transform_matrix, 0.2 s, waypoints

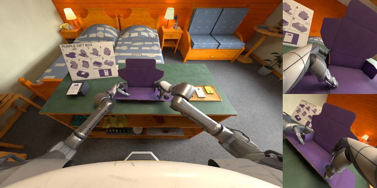R 556 -109 96, 13 30 -94, 93 31 22, 23, tips 15 23 123, 17 78 123, 7 47 80, -10 43 72. L 650 108 34, 25 -82 -51, -96 -15 -23, 65, tips 10 2 135, 15 -111 135, 7 -47 75, -11 -45 66. Base. Head 0 52. Camera 141 -2 629, 61 0 -80, 0 -100 0
right matrix: -0.357 0.925 0.128 0.556 0.902 0.306 0.304 -0.109 0.242 0.225 -0.944 0.096; gripper: 0.023; thumb: 0.015 0.023 0.123; index: 0.017 0.078 0.123; middle: 0.007 0.047 0.080; ring: -0.010 0.043 0.072
left matrix: -0.118 -0.961 0.251 0.650 -0.548 -0.148 -0.824 0.108 0.828 -0.235 -0.509 0.034; gripper: 0.065; thumb: 0.010 0.002 0.135; index: 0.015 -0.111 0.135; middle: 0.007 -0.047 0.075; ring: -0.011 -0.045 0.066
base: 0.000 0.000 0.000
head: -0.002 0.909

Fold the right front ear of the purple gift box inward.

right matrix: -0.547 0.827 0.133 0.531 0.836 0.530 0.144 -0.124 0.049 0.189 -0.981 0.091; gripper: 0.024; thumb: 0.016 0.023 0.123; index: 0.017 0.079 0.123
left matrix: -0.144 -0.954 0.262 0.650 -0.561 -0.139 -0.816 0.107 0.815 -0.265 -0.515 0.022; gripper: 0.050; thumb: 0.009 0.002 0.135; index: 0.016 -0.107 0.136; middle: 0.007 -0.047 0.073; ring: -0.011 -0.045 0.064
